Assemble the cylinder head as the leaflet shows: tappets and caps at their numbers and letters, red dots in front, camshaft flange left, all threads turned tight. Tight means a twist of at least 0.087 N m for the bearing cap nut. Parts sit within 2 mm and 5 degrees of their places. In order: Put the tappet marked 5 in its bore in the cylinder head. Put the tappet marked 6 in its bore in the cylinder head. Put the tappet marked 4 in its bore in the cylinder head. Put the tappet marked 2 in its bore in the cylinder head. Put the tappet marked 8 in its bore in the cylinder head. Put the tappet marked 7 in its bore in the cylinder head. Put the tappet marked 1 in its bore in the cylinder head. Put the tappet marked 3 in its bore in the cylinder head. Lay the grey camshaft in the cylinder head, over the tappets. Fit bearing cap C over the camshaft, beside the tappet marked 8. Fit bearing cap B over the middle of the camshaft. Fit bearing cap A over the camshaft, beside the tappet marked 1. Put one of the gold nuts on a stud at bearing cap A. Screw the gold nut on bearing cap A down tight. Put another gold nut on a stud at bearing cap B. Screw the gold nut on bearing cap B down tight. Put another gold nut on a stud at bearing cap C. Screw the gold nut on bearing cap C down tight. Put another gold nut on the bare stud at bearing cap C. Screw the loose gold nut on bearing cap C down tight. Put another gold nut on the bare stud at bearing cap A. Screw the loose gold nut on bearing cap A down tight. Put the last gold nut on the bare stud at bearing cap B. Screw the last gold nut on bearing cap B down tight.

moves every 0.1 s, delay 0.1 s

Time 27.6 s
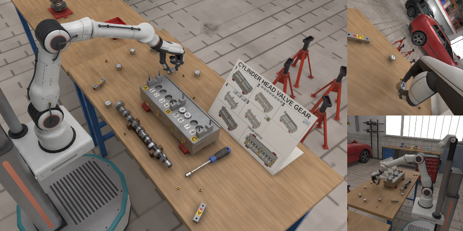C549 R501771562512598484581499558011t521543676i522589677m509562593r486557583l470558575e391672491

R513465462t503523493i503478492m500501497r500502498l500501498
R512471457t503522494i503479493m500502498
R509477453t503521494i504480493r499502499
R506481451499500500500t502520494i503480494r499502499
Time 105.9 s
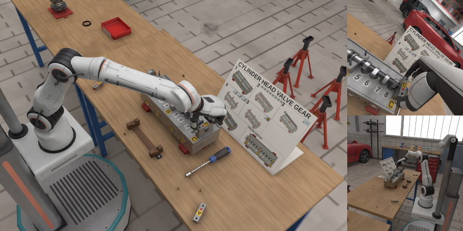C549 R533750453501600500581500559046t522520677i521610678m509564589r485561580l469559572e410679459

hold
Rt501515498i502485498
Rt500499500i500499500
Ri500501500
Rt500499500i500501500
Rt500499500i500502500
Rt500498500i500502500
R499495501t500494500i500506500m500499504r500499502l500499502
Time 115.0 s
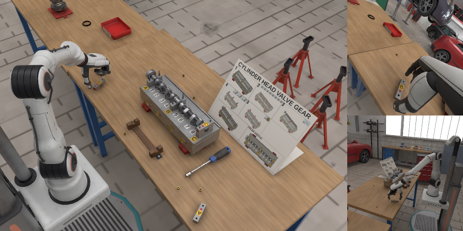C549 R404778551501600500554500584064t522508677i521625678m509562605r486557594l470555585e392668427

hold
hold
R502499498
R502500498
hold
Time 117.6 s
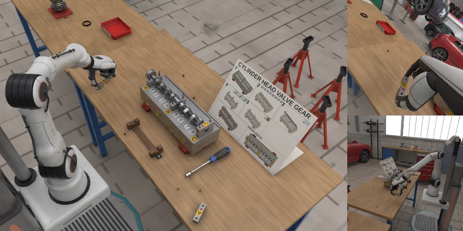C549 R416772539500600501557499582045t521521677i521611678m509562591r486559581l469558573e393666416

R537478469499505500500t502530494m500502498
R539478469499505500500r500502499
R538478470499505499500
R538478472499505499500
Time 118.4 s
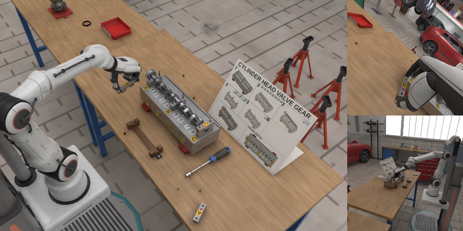C549 R449753514500600501567499574046t522520677i521611678m509564589r486561579l469559572e385668395

R542479477498505499500
R543478479499505499500
R545479479499505499500
R546483480499505499500
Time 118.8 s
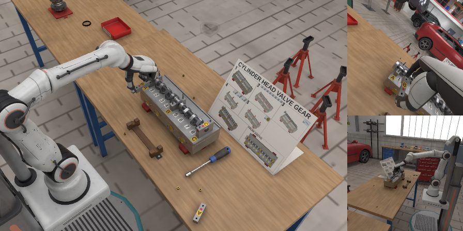C549 R468743504499600501573500569046t522520677i521611678m509564589r486561579l469559572e382668397

R547487481499505499500
R549491482499505499500
R548494483500505499500
R548497484500505499500
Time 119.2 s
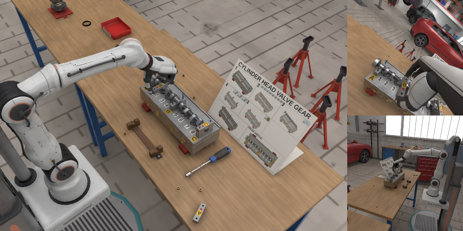C549 R489738496499600500577500564046t522520677i521611678m509564589r486561579l469559572e386667405

R544501486499505499500
R531507491
R517512495500502498500
R507508498
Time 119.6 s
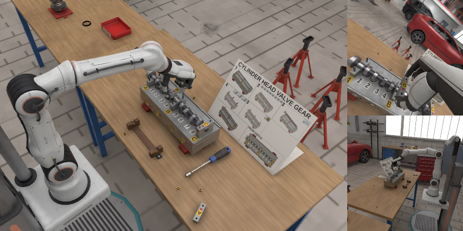C549 R505740491499600500580501560046t522520677i521611678m509564589r486561579l469559572e395666412

hold
hold
hold
hold
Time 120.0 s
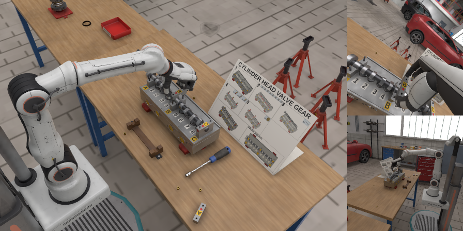C549 R506742491500600500581500559046t522520677i521611678m509564589r486561579l469559572e396666412

hold
R499500499
hold
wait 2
R499504499
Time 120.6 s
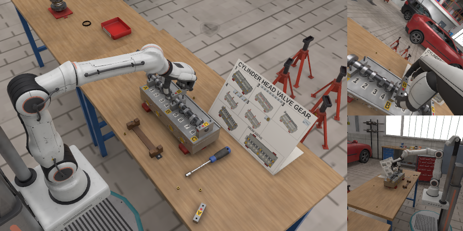C549 R506742491500600500581500559046t522520677i521611678m509564589r486561579l469559572e395666412

R498509499
R498513499
R499514499
R500515499
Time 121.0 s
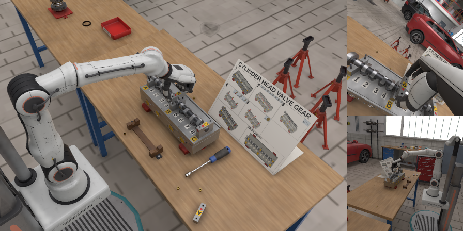C549 R505745491500600500581500559046t522520677i521611678m509564589r486561579l469559572e395666412

R500513499
R499506500
R499501500
hold
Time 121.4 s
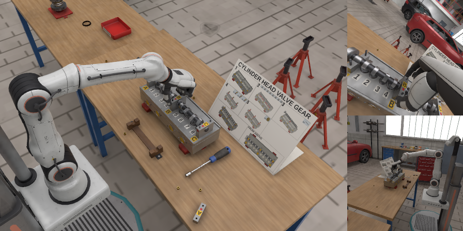C549 R505751491500600500581500559046t522520676i521611678m509564589r486561579l469559572e396666413

hold
Rt501516498i502484498
Rt501500500i500499500
Rt500499500i500501500
Rt500499500i500502500
Rt500499500i500502500
R500500499t500498500i500502500
Rt500497500i500502500
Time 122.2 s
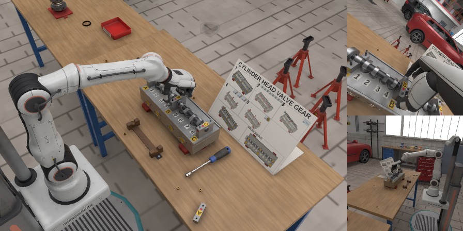C549 R505751491500600500581500559050t521518676i521614678m509564589r486561579l469559572e396666413

hold
R500494499t500495500i500505500m500498507r500499502l500499502
R500485499t500491500i500510500m500497510r500497509l501497508
R500476498500501500500t500493500m500498512r500498507l501498506
R500470495500503500500i501505500m500500509l502497506
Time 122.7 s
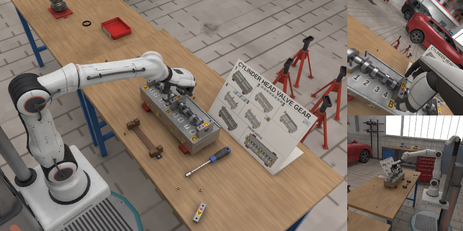C549 R505748491500600500581500559058t521512677i521620678m509562594r486559582l469558575e396666412

R501472490500507500500m500500506r500498505l501498504
R503484483499511500500m500500504l501498504
R504494477499514500500r500498504
R504499474500517500500r500500503l500501502
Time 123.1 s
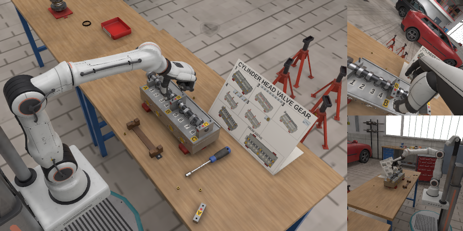C549 R506738487501600500587499550064t521508676i521625678m509562604r486557590l470554582e393666410

R504500473500518500500
R504500473499518500500r500501502l500501502
R504500472498518500500
R504500472499518500500
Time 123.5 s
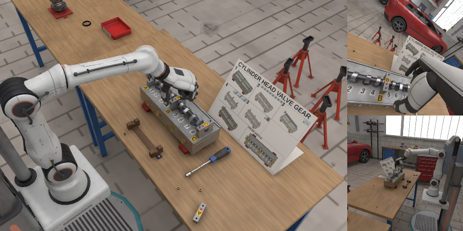C549 R508738475500600501597499525064t521508676i522625678m509562605r486557593l470555584e389666408

R505500473499518500500
R505501473498518500500
R505501472498518500500
R504500473499518500500
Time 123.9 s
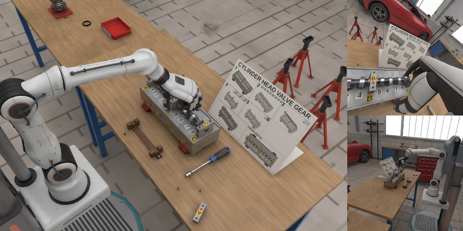C549 R510738463500600501600500497064t521508676i522625678m509562605r486557594l470555585e387667407

R504501473499518501500
R504503473499518501500
R505506473498518500500
R505509473498518500500
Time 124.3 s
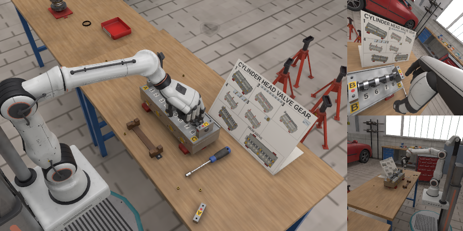C549 R512738451500600502595500470064t521508676i522625678m509562605r486557594l470555585e388666408

R504512473499518501500
R504514472499518501500
R505514473499518500500
R505514473499518500500
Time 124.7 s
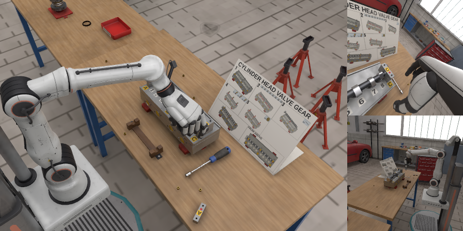C549 R514743439500600501583501445064t521508676i522625678m509562605r486557594l470555585e391666409

R504514473499518501500
R504514473498518501500
R504514472498518500500
R504515473499518500500
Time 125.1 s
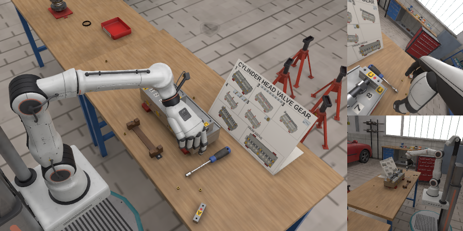C549 R517748427500600501565501424064t521508676i522625678m509562605r486557594l470555585e396666412

R504514473499519500500
R505513473499518501500
R505514472499518501500
R504514474499518500500
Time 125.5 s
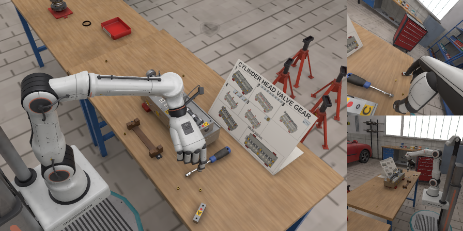C549 R519755415500600501541501409064t521508676i522625678m509562605r486557594l470555585e404667414

R504514473499518500500
R504512473499518500500
R504513473499518500500
R504513474499517500500
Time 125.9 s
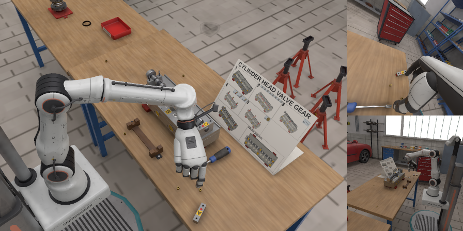C549 R521761403500600501514501401064t521508676i522625678m509562605r486557594l470555585e413669415

R504513473499518500500
R504513473500518500500
R504513473500518500500
R504513474499518501500
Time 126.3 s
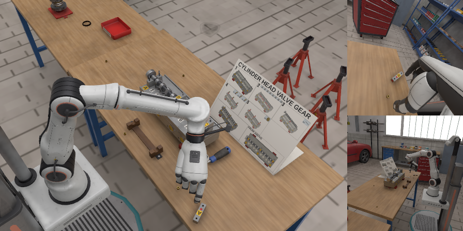C549 R523767391500600501486501401064t521508676i522625678m509562605r486557594l470555585e424672414

R504513474499517501500
R504514475499516500500
R503515479500513499500
R501517487500509500500
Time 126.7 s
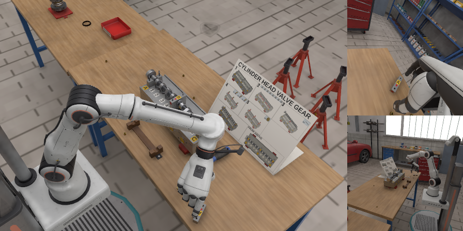C549 R525773380500600500461500408064t521508676i522625678m509562605r486557594l470555585e435677411

R500513494499505500500
R499506498
hold
R499498500
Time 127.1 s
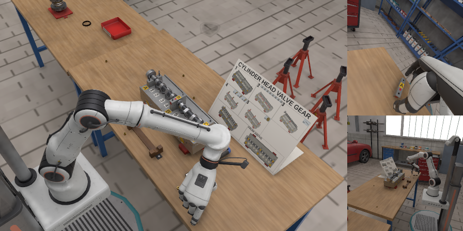C549 R526778376500600500452500412064t521508676i522625678m509562605r486557594l470555585e440680409

hold
R499502500t500506500i500494500
R499509499t500512500i500489500
R499513499t500513500i500488500
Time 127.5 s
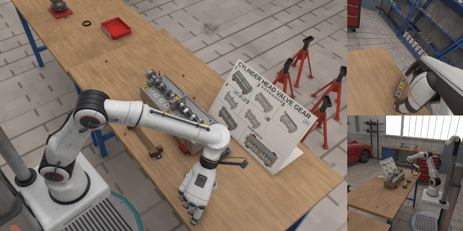C549 R526779376500600500452500412063t521508676i522624678m509562605r486557594l470555585e440680409

R499514499t500511500i500488500
R499510499t500501500i500497500
Rt500505500i500494500m500500498r500500498l500500498
Rt501509499i501492499m500500496r500501496l500501497
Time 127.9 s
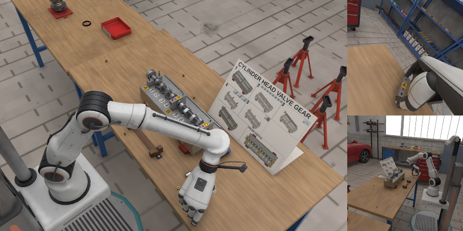C549 R526784375500600500452500412047t521519677i521613678m509562605r486557594l470555585e442681409

Rt501511499i501491499m500500496r500500496l501501496
Rt501512499i501489499m500500496r500501496l501501497
R499499500t501512499i501488499
Rt500513499i501487499m500500498l500500498
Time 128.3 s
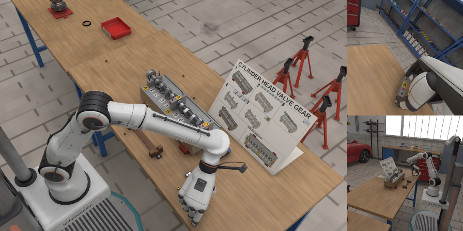C549 R526785375500600500452500412046t522520676i522612678m509562601r486557590l470556581e441681409

Rt500514499i501486499m500500498r499500498
Rt500516498i501485498
R499499501
Rt501518498i501483498m500500499r500501499l500501499
hold
Rt502519498i502481498m500501498r500501498l501501499
Rt501520497i502480497l501500499
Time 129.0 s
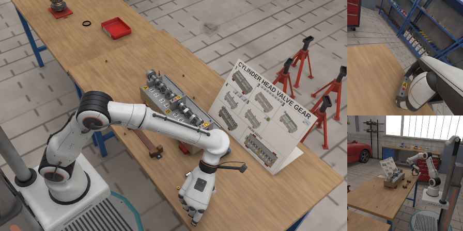C549 R526785375500600500452500412045t521520677i521612678m509562597r486559586l469557578e441681409

R499497500t501521497i502479497
R498490502t501522497i502478497m500500499l500500499
R497482505500497500500t501523497i502477497m500500499r500501499
R495478515500492500500t502524496i503476496m500500498r500501498
R491478526500487500500t502525496i503475496l501500499
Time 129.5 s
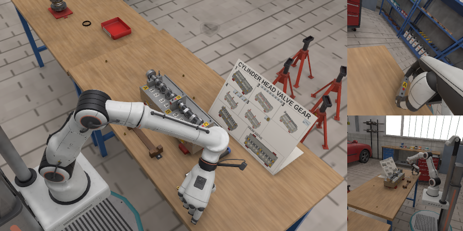C549 R525781376500600500454500411045t521521676i521612678m509563595r486559585l469558577e439680410

R489481533500484500500
R488484536500482500500t502527496i502473495m500500499l501500499
R487485536500482500500
R488485536501482500500t502529495i502471494m500500499r500501499l500501499
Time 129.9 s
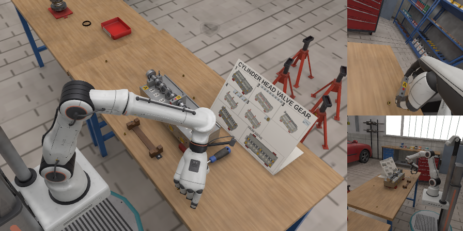C549 R521773390500600500476500403045t521521676i522612678m509563594r486559584l470558576e427673414

R488485537501482500500
R488485535501482500500t502531494i503469494m500500499r500501498l500501499
R488485535501482500500t502532494m500501498
R489485536501482501500t503533494i504468494l501500499
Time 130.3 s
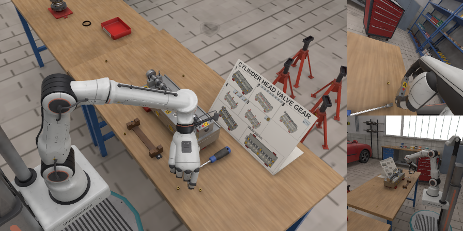C549 R516766406500600500504500400045t521521676i521611678m509563593r486560582l469559575e414669416

R489486535501482501500t503534493i504467493r499501498l501500499
R488486536501482500500t503535493i504466493m500500499l500500498
R488485536501482500500
R489485535501482500500
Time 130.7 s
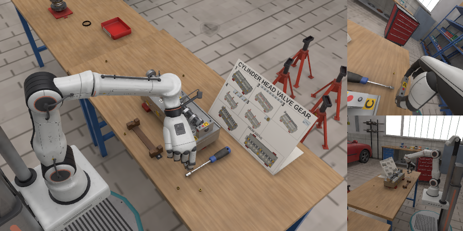C549 R511760422500600500532500405045t522521676i522611678m509564591r486561581l469559573e403667415

R489485535501482500500
R488486535501482500500t502534494m500500499r500500499l501501500
R489485536501482500500i502467493
R489485535501482501500t502533494
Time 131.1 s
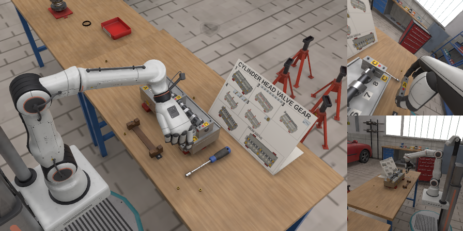C549 R506754438501600499557499418045t522521676i522611678m509564590r485561580l469559573e395666412

R489486535502482501500i503468494
R489485536502482500500t502531494i504469494
R489486535501482500500t502530495i504470495
R489485535501482500500i503471495
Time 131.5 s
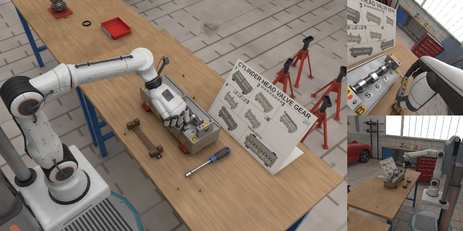C549 R501748454500600499578499437045t521521677i522611678m509564589r486561580l469560572e391666409

R489485535502482501500
R489485536502482501500
R489486536501482500500
R490486535501482500500
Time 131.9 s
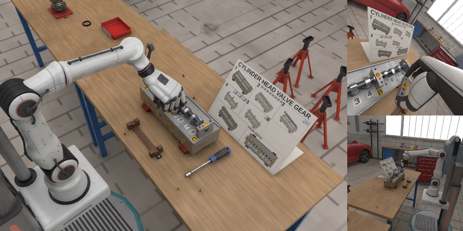C549 R496742470500600499592500461045t521521677i522611678m509564589r486561580l469560572e389666407

R490488535502482500500
R489491536502481500500
R489495536502481501500
R489498536502482501500
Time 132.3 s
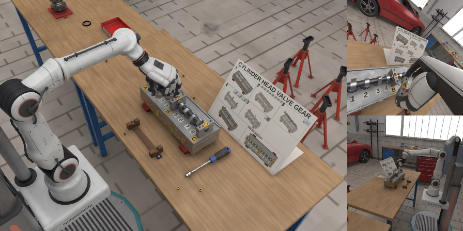C549 R491737486501600499599499488045t521521677i522611678m509564589r486561580l469560572e390666407

R490499535502482500500
R490499535501482500500
R489499535501482500500
R489499535502482500500
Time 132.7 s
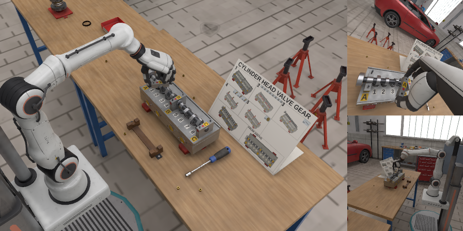C549 R486736502500600499599500517045t521521677i522611678m509564589r486561580l469560572e392666410

R490499535502482500500
R490500535502482501500
R490501533502483501500
R492503530502485500500
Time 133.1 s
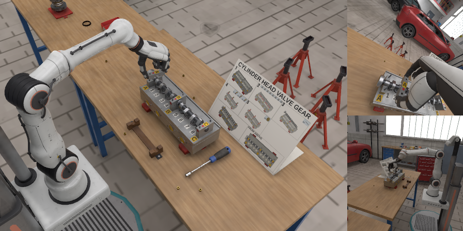C549 R480736518501600499590500543045t521521677i522611678m509564589r486561580l469560572e395666414

R495508521502489500500
R497512512502494501500
R499509504502497501500
R500503500
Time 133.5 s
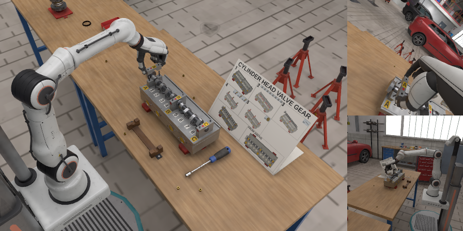C549 R477740528501600499581500559045t521521677i522611678m509564589r486561580l469560572e398667418

hold
hold
hold
hold
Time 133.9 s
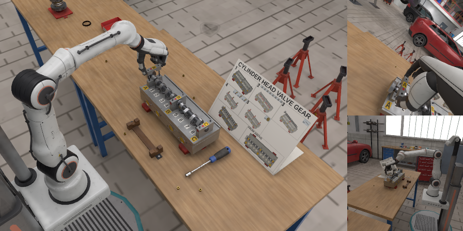C549 R477741529500600501581499559045t521521677i522611678m509564589r486561580l469560572e398667418

R501499498
hold
hold
hold
R501504498
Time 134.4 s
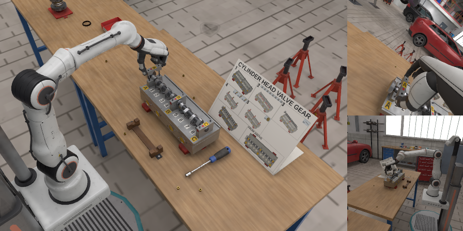C549 R478741528500600501581499559045t521521677i522611678m509564589r486561580l469560572e398667418

R501508498499501500500
R501510499
R500510499500500499500
R500512499
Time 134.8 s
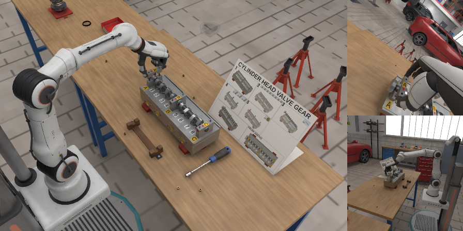C549 R478744528500600500581500559045t521521677i522611678m509564589r486561580l469560572e398667419

R500513499
R500512499
R500510498
R500505499
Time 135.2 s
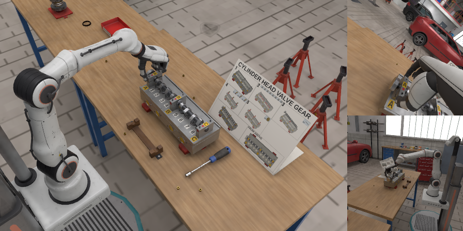C549 R478750528501600500581499559045t521521677i522611678m509564589r486561580l469560572e398667419

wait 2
Rt502528496i502474496
Rt501513500i500489501m500500502r500500501
Rt501499503i499513503m500499507r500499502l501499502
Rt500474501i500527500m500501510r500497509l501498505
Rt499472499i500532497m500500509r500498506l501497508
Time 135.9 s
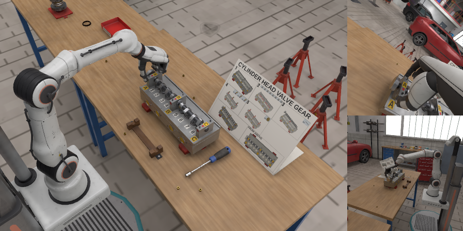C549 R478751528501600500581499559047t521520678i521613680m509563592r486561581l469559573e399667419

R500500499t500474498m500500508r500498510l501498505
Rt500483497i500511498m500498506r500499507l500499502
Ri501505499r500498505l500500502
Rm500499502r500500503l500500502
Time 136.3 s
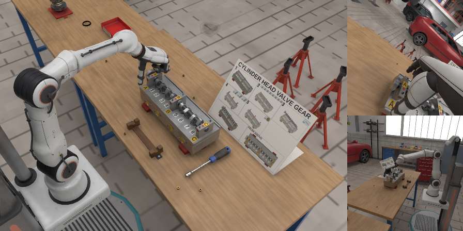C549 R478751528501600500581499559094t521489677i521646677m509563603r486557591l469556580e399667420

Rr500500501
R500498499t500506501i500494501l501499504
R500495499t500512502i499489502l501499503
R500492499t500513501i499489501
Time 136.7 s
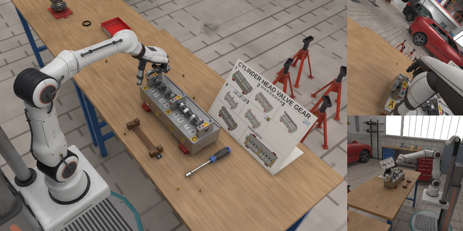C549 R478751528501600500581499559094t521488676i522644677m509562605r486557594l469556583e399667420

R500489499t500513500i500488500
R500487499t500510500i500489500
R500484499t500511500i500489500
R501482500t500512500i500488500
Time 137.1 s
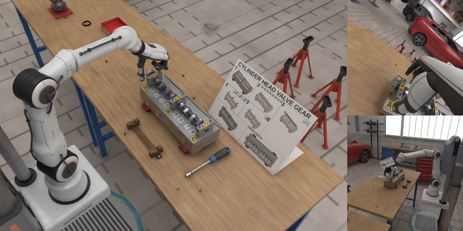C549 R478746528501600500581499559070t522504677i521628678m509562605r486557594l470555584e398667419

R503482502t500511500i500489500
R506486505500499501500t500510500i500488497
R509489508t500509498i500488489
R513493511500498500500t500509492i501488482
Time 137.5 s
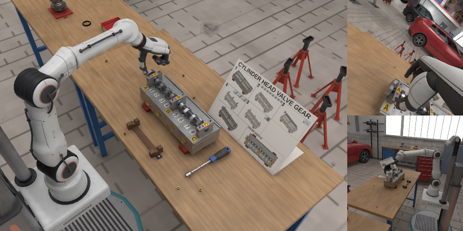C549 R480739530500600500580500559049t522517677i521613676m509562605r486557594l470555584e399667420

R515496513t500510485i502489482
R516499515500498500500t500507485i502490489
R516499516501497500500t500503492i502490496
R517500515501497499500t501505491i501490499
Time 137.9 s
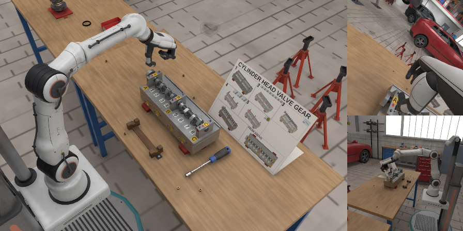C549 R487738537500600499578501562029t522529662i524598657m509562605r486557594l470555584e404669427

R517501514501498499500t502510494i500495500
R516504515501498500500t502511495i500495500
R515508514501498500500t502509498i501495500
R514512513501498499500
